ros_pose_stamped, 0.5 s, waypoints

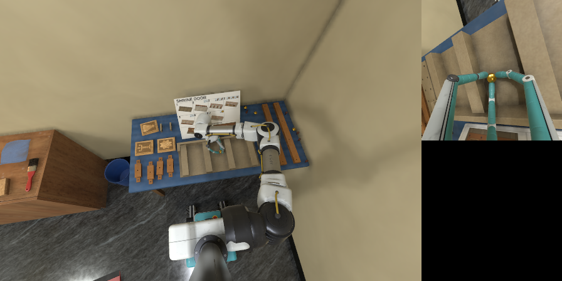R 487 -136 29, -29 -33 -90, 68 58 -44, 21, tips 0 -17 200, 14 8 200, -15 9 200. Base. Camera 42 -14 1155, 43 -5 -90, -13 -99 0
pose: {position: {x: 0.4871, y: -0.1361, z: 0.0292}, orientation: {x: -0.402, y: -0.887, z: 0.216, w: 0.066}}
gripper: {position: 0.0206}
thumb: {thumb_x: 0.0000, thumb_y: -0.0166, thumb_z: 0.2000}
index: {index_x: 0.0143, index_y: 0.0084, index_z: 0.1997}
middle: {middle_x: -0.0146, middle_y: 0.0086, middle_z: 0.1996}
base: {forward: 0.0000, left: 0.0000, turn_left: 0.000}

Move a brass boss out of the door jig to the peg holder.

pose: {position: {x: 0.4791, y: -0.1460, z: 0.0657}, orientation: {x: -0.402, y: -0.890, z: 0.204, w: 0.064}}
gripper: {position: 0.0058}
thumb: {thumb_x: 0.0000, thumb_y: -0.0119, thumb_z: 0.1986}
index: {index_x: 0.0098, index_y: 0.0055, index_z: 0.1981}
middle: {middle_x: -0.0099, middle_y: 0.0058, middle_z: 0.1980}
base: {forward: 0.0000, left: -0.0001, turn_left: 0.000}
